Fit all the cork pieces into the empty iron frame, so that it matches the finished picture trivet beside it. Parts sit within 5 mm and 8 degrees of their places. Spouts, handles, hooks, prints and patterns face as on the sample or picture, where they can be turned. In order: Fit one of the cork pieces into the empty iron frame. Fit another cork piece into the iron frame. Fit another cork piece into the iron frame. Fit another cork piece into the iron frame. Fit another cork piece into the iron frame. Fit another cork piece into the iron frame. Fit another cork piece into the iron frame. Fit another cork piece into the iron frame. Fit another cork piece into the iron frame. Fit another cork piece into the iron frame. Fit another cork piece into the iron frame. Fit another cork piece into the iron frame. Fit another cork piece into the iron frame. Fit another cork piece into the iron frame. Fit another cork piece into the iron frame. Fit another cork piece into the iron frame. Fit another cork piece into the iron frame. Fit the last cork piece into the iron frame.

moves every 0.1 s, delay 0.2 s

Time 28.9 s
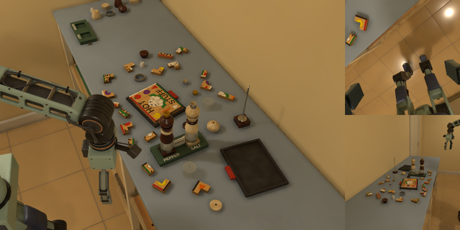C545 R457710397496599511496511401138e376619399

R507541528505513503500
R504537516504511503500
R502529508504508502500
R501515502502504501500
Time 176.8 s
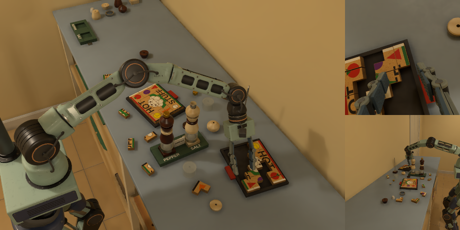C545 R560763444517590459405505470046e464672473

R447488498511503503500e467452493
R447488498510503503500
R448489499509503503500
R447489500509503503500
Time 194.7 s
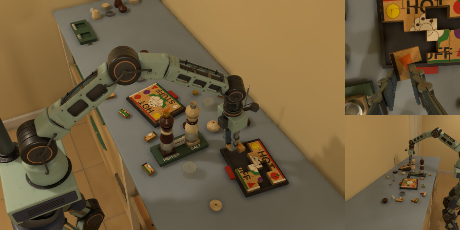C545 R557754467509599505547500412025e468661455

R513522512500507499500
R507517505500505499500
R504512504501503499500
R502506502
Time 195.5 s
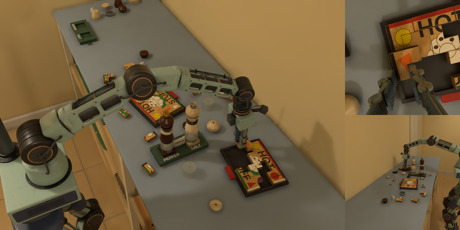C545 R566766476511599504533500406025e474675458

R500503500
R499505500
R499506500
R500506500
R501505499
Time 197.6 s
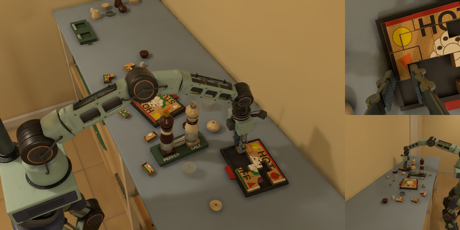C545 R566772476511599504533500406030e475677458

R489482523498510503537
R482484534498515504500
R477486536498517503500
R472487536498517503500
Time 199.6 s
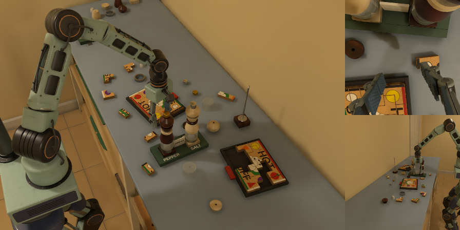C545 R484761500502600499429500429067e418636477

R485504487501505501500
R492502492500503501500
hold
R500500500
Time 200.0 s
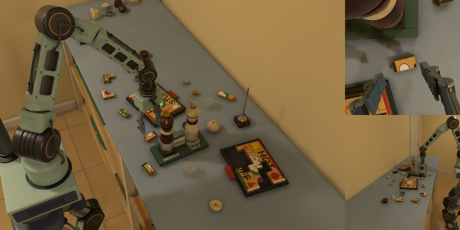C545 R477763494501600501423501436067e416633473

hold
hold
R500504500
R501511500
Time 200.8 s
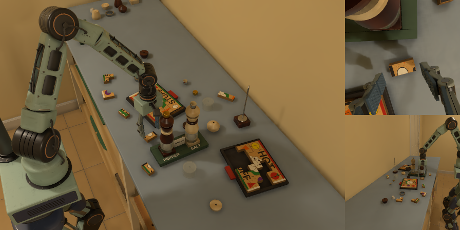C545 R477770494500600500423500436067e419636476

R500509500
hold
hold
R500500500500500500479
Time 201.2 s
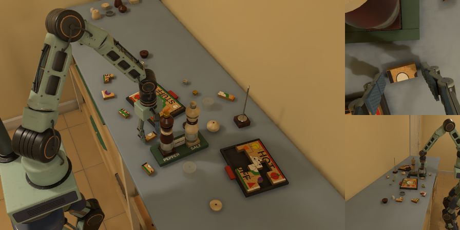C545 R477775494500600500423500436067e421638478

hold
hold
hold
hold
hold
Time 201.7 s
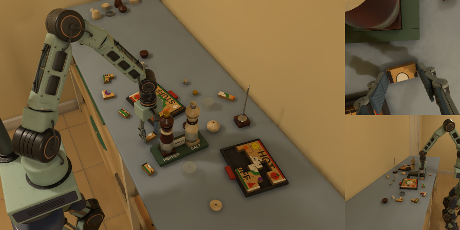C545 R477775494500600500423500436051e421638478

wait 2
R500493501
R502485503500499500500
R509477509498495500500
R515474516496491501500
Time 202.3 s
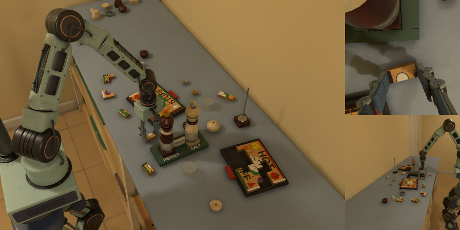C545 R477773494500600500423500436051e420637477

R521474519496487502500
R526477519497484502500
R534480520498484502500
R540481522498485501500
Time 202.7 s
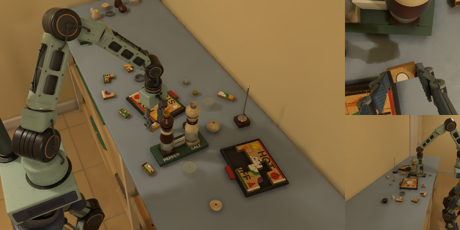C545 R484762501499600495434495425051e421639479

R546484520499486501500
R548488517501486501500
R551491512502486500500
R552494507502486500500
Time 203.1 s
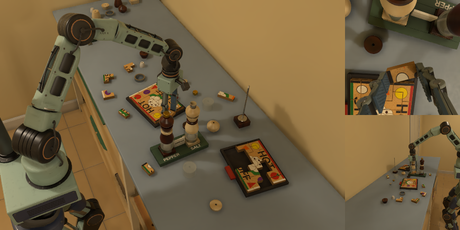C545 R502754509497600492452491412051e433648482

R552497500502486500500
R552500493502486500500
R549502484502485500500
R546504476502484500500
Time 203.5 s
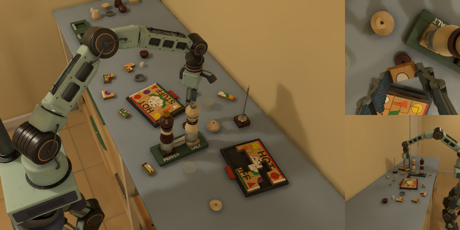C545 R524752511498600493472492404051e450660480

R541507469502485500500
R538509464502485500500e525518480
R534510460502485499500e521513480
R530512459502485499500
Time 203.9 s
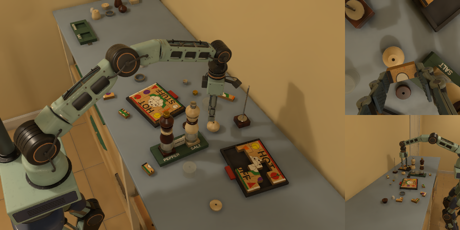C545 R543754499498600495495495400051e464671472

R526515459502485499500
R524517460502485499500
R519516469502487499500
R513514477502490499500
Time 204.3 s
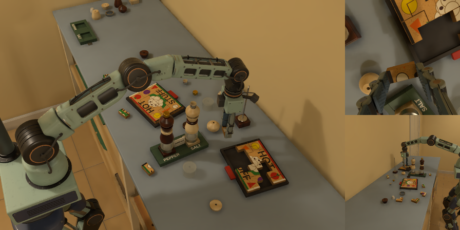C545 R555760481499600497518498402051e472675461

R509511484501493499500
R506508490500496500500
R503504495
hold
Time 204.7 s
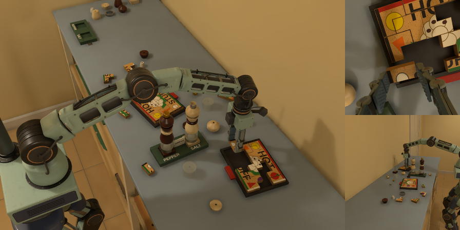C545 R561766472500600500531500405051e476679456

hold
hold
R500502500
R499505499
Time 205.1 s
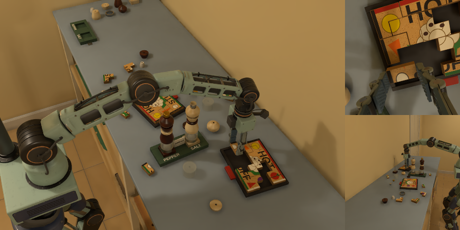C545 R561766471500600499532499405051e476679456

R499506499
R500506500
R501505500
R501505500
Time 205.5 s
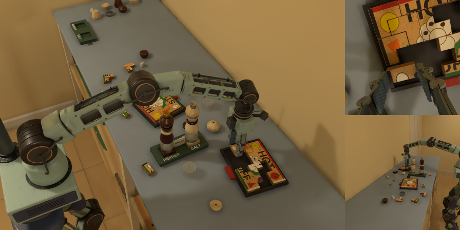C545 R561768471500600499532499405051e476680456

R501505499
R501505499
R500505500
R500505501
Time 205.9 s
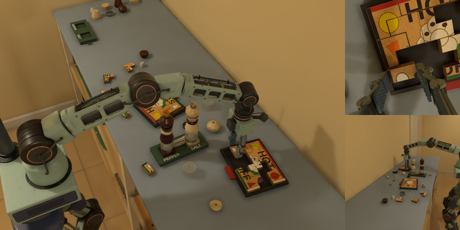C545 R561771470500600499532499405051e477681456

R499505501
hold
hold
hold
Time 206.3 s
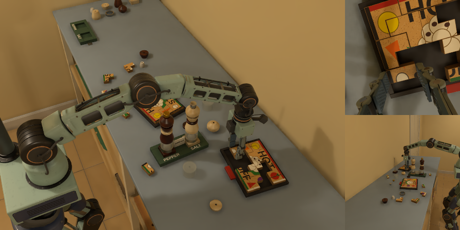C545 R561773471500600499532499405051e477682456

hold
R500500500500500500510
R500500500500500500505
hold
hold
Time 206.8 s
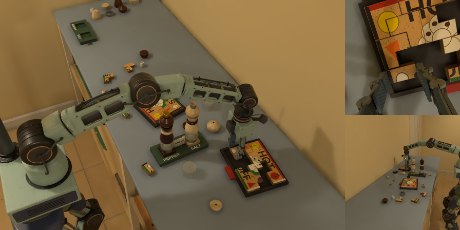C545 R561772471500600499532499405057e477682456

R500498500
R500492500
R497486498500499499500
R485482493501498499500
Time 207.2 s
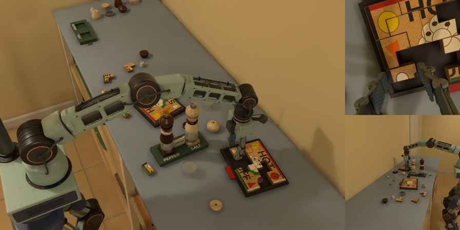C545 R561772471500600499532500405056e477681456

R471482487502496499512
R461483482502494499500
R455486479501493499500
R453490479501494500500e468454494
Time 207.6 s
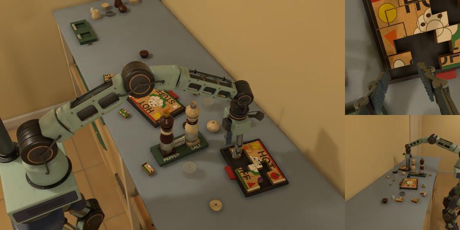C545 R551764466502600502537501407068e468661456

R452493479501496501500
R452496478500496501500
R452499478500495501500
R452501480500495501500
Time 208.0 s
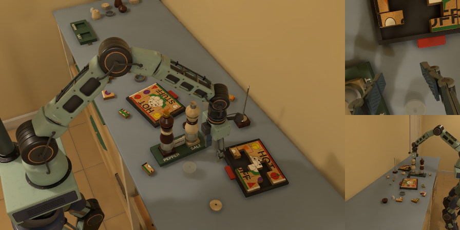C545 R533760458503600504543502410068e454643452

R451502481500495501500
R450502483501494501500
R450502486500494501500
R450503491499494502500
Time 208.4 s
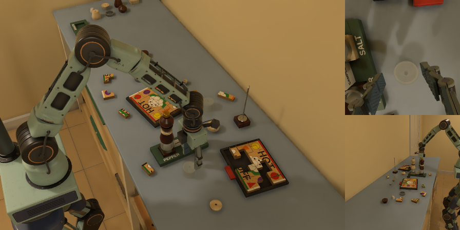C545 R512761449503600505551503414068e442631445

R450504497499494502500
R451504503498495502500
R455504508497495502500
R467503511497496501500
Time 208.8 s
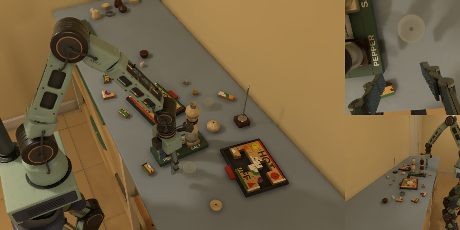C545 R490762446502600505558503419068e430624441

R477503510498497501500
R485502508498498501500
R491501506
R496500503
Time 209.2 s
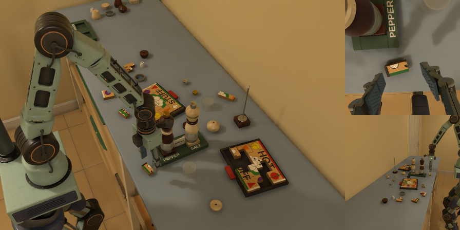C545 R477763451501600501562500422068e424622442

hold
hold
hold
R501507500
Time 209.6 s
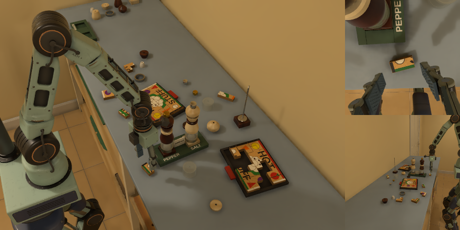C545 R475763452501600500563500422068e423622442

R501514500
R500520500
R500522500
R500519500
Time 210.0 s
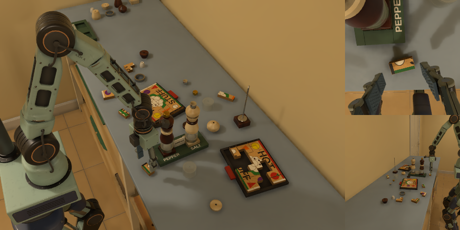C545 R475767452500600500563500422068e428624444

R500513500
R500506500500500500500
hold
R500500500
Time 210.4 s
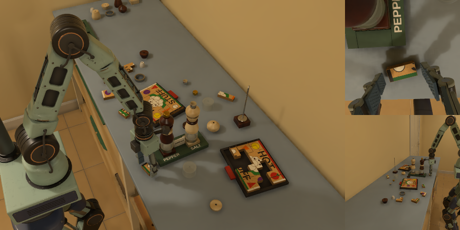C545 R475775452500600500563500422068e433627447

R500500500500500500479
hold
hold
hold
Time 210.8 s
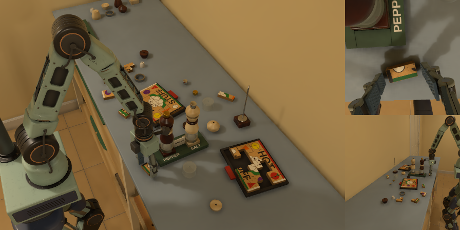C545 R475775452500600500563500422060e434627447

hold
hold
R500500500500500500495
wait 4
R500493500
R502486498
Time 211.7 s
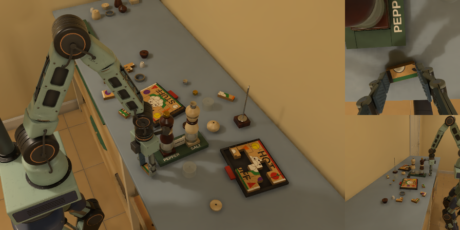C545 R475775452500600500563500422051e434627447

R509478494502501500500e487493492
R519473489503503501500e489493488
R529472487502504501500
R537474486501506501500
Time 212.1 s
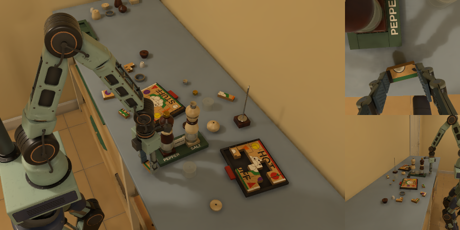C545 R479766449500600502561502421051e428624443

R543479490501506500500
R547484495501506500500
R549490503500505499500
R550494510499505499500
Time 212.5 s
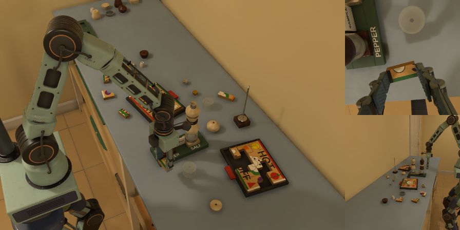C545 R497756445499600504554504416051e433626442

R548497516499506499500
R547500521500506499500
R546503524500506499500
R545505525499506499500
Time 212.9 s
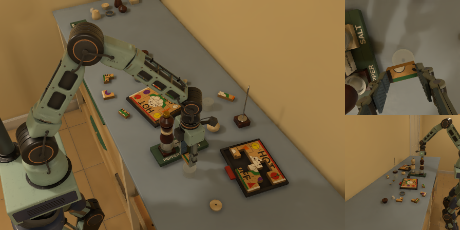C545 R518755451499600503547503412051e446635448

R545508525499506499500
R545511523500506498500
R544515520500505498500
R541517517499505499500
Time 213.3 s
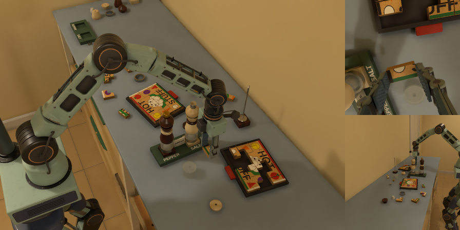C545 R538758461500600501539501408051e459649454

R533516514499504499500
R524513509500503499500
R515509506500502499500
R510507504
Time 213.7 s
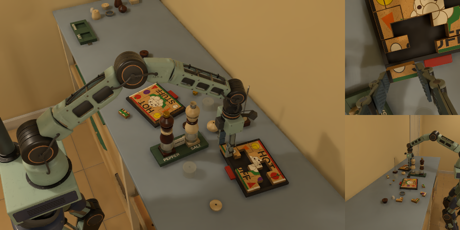C545 R552765467500600500533500406051e470665457

R505504503500501500500
hold
hold
hold
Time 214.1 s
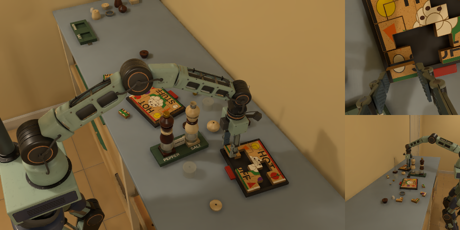C545 R555766469500600500532500405051e472669457

R500502500
R500504500
R500506500
R500506500
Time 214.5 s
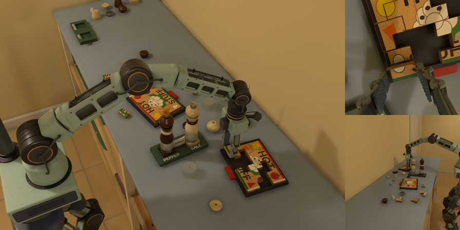C545 R555767469500600500532500405051e472670457

R500506500
R501505500
R502505499
R501505499
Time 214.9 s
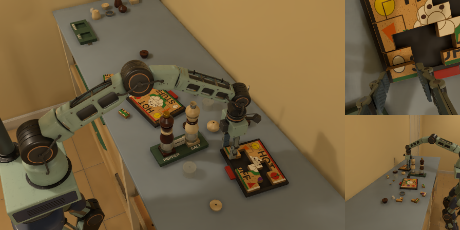C545 R555770469500600500532500405051e472671457

R500505500
R500505501
R500504501
hold
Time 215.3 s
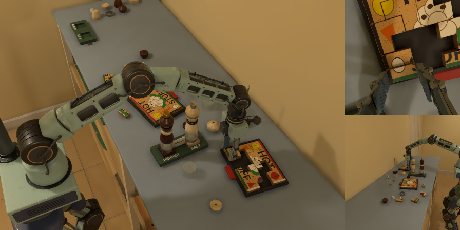C545 R555772468500600500532500405051e473672457

hold
R500500500500500500510
R500500500500500500505
hold
hold
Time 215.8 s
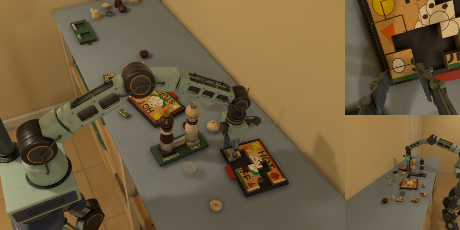C545 R555772469500600500532500405054e473672457

hold
R500495500
R499487501
R497482512499503502500
R495481528498508505486
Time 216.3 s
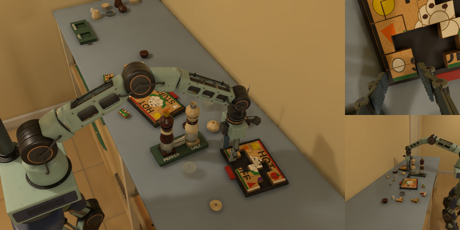C545 R555771469500600500532500405056e472671457

R491484539498512507500
R486486542498514507500
R479487543498514505500
R474488544498512504500
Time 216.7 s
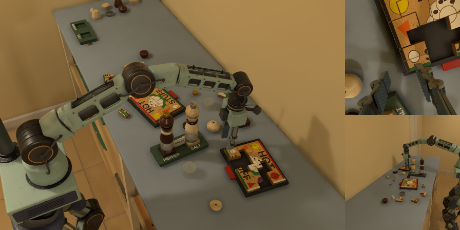C545 R552763481493600498519499402042e473678462

R469490542498511503500
R465493539498510502500e478484525
R460495535499510501500e471474525
R456497531499511501500e468471522
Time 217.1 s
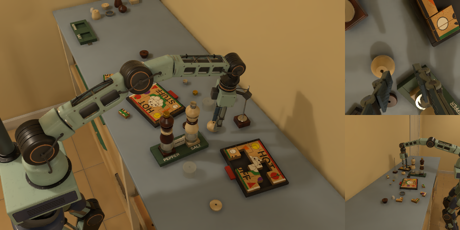C545 R540759500487599497501497400042e467675472

R453498525499512501500
R451500521500513500500
R449501517500513499500
R448502514500513500500
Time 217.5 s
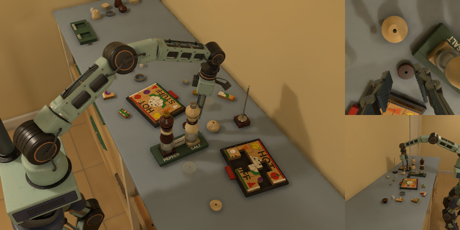C545 R521758512486599498484495401042e452661480

R448503512500513500500
R448504510500513500500
R447504508500513500500
R447505507500513500500
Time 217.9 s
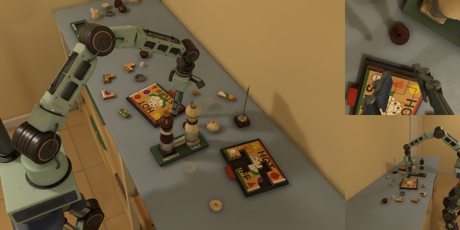C545 R499759519487599501464496407042e435648482

R447505507500513500500e464482499
R448504507500512499500
R447505506501512499500
R448505504501512500500
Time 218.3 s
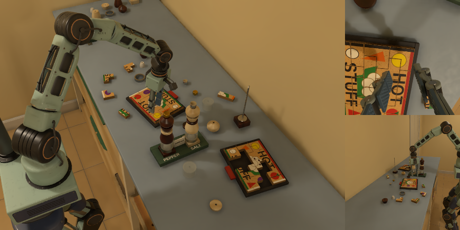C545 R476761522489599504447498416042e420640481

R456503503501510500500
R467502502501508500500
R477502501501506500500
R485501501
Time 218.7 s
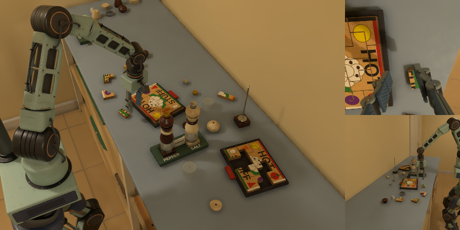C545 R455762524492599508433500425042e409634477

R492500501500501501500
hold
hold
R500507500500500500500
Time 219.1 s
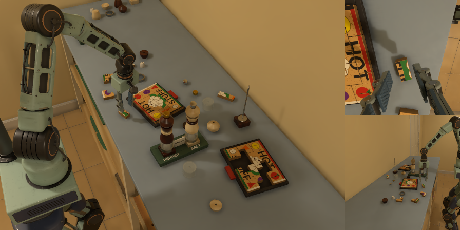C545 R450763524492599509430500429042e407633476

R500515500
R500521500
R500522500
R500518500
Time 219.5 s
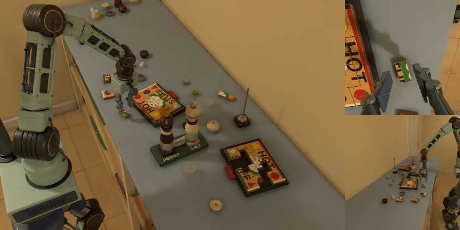C545 R450768524492599509430500429042e408636479

R500513500
R501506500
R500502500
hold
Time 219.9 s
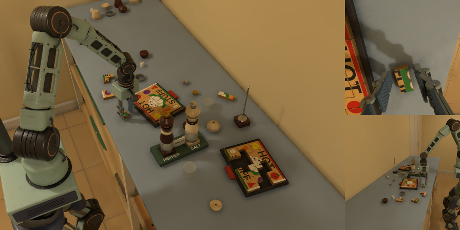C545 R450774524492599509430500429042e410638482

R500500500500500500479
hold
hold
hold
